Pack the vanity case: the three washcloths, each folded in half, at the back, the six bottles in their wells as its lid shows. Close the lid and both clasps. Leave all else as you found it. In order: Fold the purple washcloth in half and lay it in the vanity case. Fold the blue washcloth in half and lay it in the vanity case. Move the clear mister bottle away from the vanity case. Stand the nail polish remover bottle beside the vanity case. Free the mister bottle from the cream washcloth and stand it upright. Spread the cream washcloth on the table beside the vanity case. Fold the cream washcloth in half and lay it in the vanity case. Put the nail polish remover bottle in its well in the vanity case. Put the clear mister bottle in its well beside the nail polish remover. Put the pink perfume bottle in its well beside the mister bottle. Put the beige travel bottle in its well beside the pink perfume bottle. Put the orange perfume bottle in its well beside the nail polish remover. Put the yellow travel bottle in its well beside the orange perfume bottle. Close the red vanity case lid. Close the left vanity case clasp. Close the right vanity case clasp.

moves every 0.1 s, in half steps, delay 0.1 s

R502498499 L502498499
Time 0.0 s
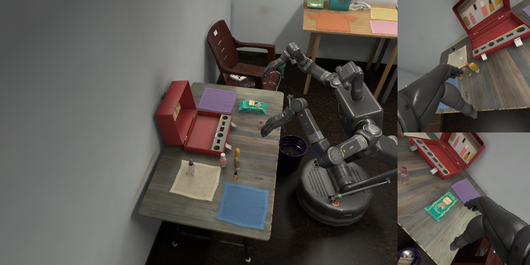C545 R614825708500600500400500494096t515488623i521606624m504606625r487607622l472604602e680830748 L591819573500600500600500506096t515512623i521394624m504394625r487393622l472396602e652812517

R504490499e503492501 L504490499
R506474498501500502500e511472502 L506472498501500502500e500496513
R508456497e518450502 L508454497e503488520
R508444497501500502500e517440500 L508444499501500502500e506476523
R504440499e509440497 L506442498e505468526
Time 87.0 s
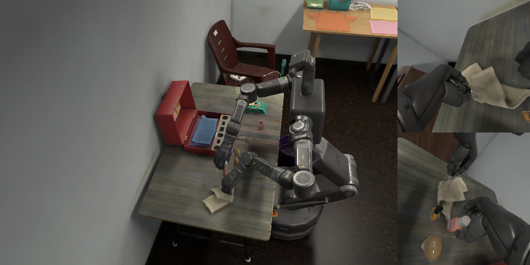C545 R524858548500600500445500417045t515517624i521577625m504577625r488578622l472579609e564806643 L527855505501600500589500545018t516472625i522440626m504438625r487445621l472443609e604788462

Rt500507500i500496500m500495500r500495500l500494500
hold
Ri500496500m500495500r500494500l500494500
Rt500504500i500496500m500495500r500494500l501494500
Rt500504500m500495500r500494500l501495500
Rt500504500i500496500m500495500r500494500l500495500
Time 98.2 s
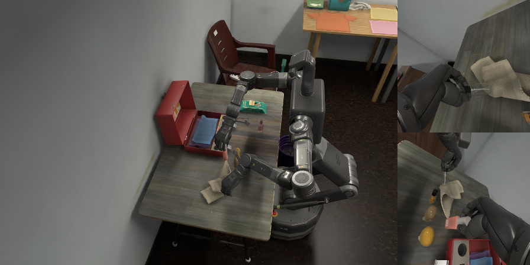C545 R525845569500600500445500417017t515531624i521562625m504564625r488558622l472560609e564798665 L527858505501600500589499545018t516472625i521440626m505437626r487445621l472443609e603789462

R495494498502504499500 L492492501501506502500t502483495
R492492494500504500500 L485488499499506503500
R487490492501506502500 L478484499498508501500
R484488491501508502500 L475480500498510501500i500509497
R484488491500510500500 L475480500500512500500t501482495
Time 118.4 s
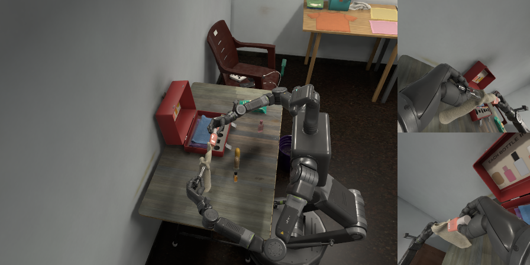C545 R511822578477509403403500523017t514532624i521562625m504564625r488558622l472560609e615822654 L488824496524503597597500476015t515469624i521442626m504437625r487446621l472445609e569830409

L499496492
R503498503 L499496492
R504498505
L502496495e503508501
Le503512503
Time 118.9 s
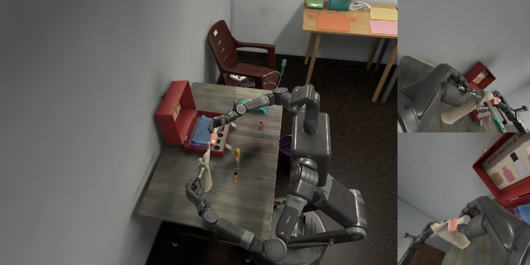C545 R511822579477509403403500523017t516531625i521562625m504564624r488558622l472560609e616823654 L487824495524503597597500476015t515469624i521442626m504437625r487446621l472445609e570830409

L501498497
hold
R503498501
hold
hold
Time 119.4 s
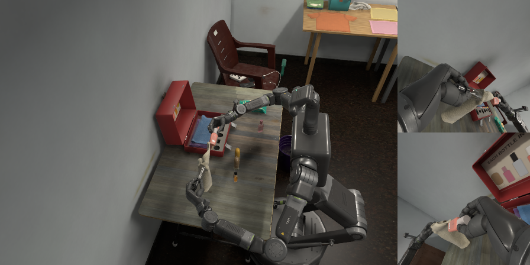C545 R511822579477509403403500523017t516531625i521562625m504564624r488558622l472560609e616823654 L487824494524503597597500476015t515469624i521442626m504437625r487446621l472445609e570831410

hold
hold
Rt501524491
hold
hold
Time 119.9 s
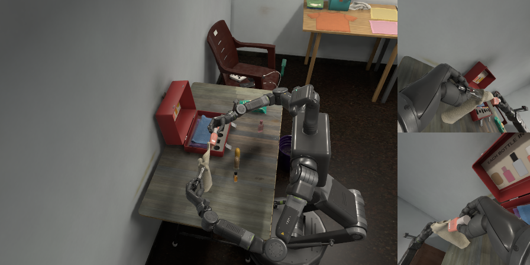C545 R511822579477509403403500523017t515531625i521562625m504564624r488558622l472560609e616823654 L487824494524503597597500476015t515469624i521442626m504437625r487446621l472445609e570831410

hold
hold
hold
hold
hold
L501498497
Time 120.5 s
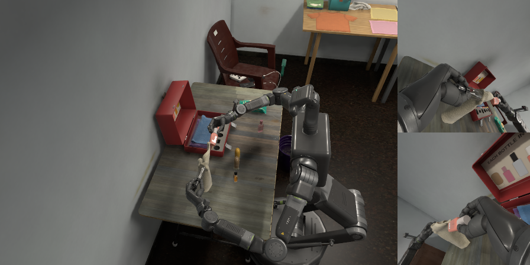C545 R511822579477509403403500523017t515531625i521562625m504564624r488558622l472560609e616823654 L487824494524503597597500476015t515469624i521442626m504437625r487446621l472445609e570831410

R501498504
L502498495
R503498503 L502498493
R503496503 L499496492
R504496505 L500496494
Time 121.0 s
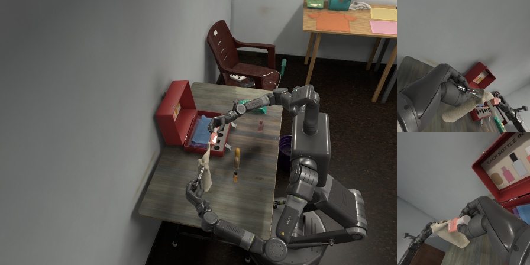C545 R511822580477509403403500523017t515531625i521562625m504564624r488558622l472560609e616823654 L487824493524503597597500476015t515469624i521442626m504437625r487446621l472445609e570831409

L500496494
R502498506 L499498492
R502498506t502526490i499486495 L499498492
R504498505t503529487i499484494m501488494 L501498491t501472489i499515494m501515494
Rt503532485i499482493m501487494 L501496491t501468487i499516493m501516493
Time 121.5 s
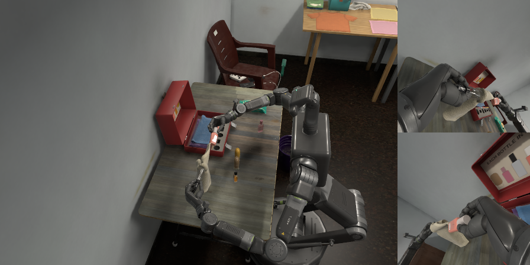C545 R512822581477509403403500523016t515532624i521562625m504564625r488558622l472560609e617823654 L486824491523503597597500476015t515469624i520442626m504437625r487446621l472445609e570831409

R504498505t503533485i499481493m501486494 L501496491t502465484i500518492
R502498506 L500498494
R502498506 L500498494i499516493m502517492
R502496506 L499498492
R504496505 L501498491
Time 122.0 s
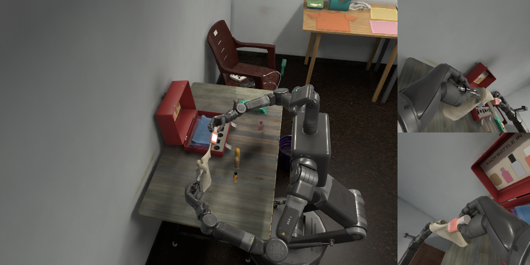C545 R512822581477509403403500523016t515532624i522562626m504565625r488558622l472560609e618824654 L486824490524503597597500476013t514469624i522445625m505437625r487446621l472445609e570831409

R504498505 L501498491
R505498507 L499498492
L499498490t505465484i498513494
R503496508 L499496490
L499496490
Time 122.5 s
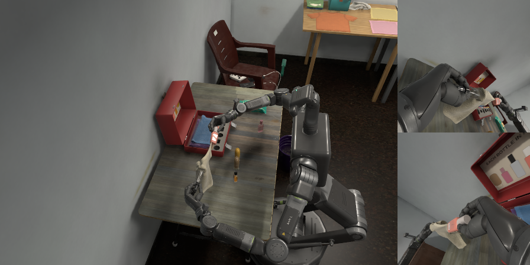C545 R512822582477509403403500523016t515532624i522562626m504565625r488558622l472560609e618824654 L485824488523503597597500476014t514469624i521444625m505437625r487446621l472445609e571831409

R502498506 L499496492
hold
R502498506
L501498496
Lt506465484
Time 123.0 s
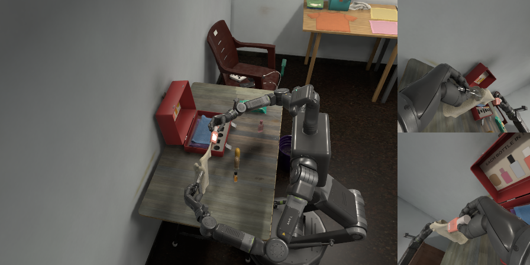C545 R512822583477509403403500523016t515532624i522562626m504565625r488558622l472560609e618824654 L485824487524503597597500476014t514469624i520444625m505437625r487446621l472445609e571831409

hold
L501496497
hold
hold
hold
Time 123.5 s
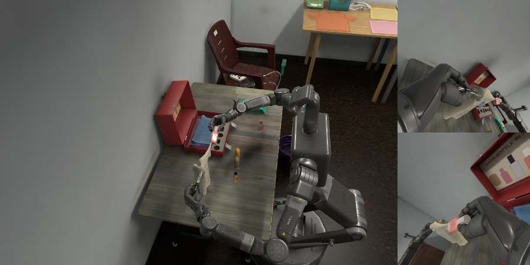C545 R512822583477509403403500523016t515532624i522562626m504565625r488558622l472560609e618824654 L485824487524503597597500476013t516468624i520443625m505437625r487446621l472445609e571831409

hold
hold
Rt505532486i498480492m501485493
hold
hold
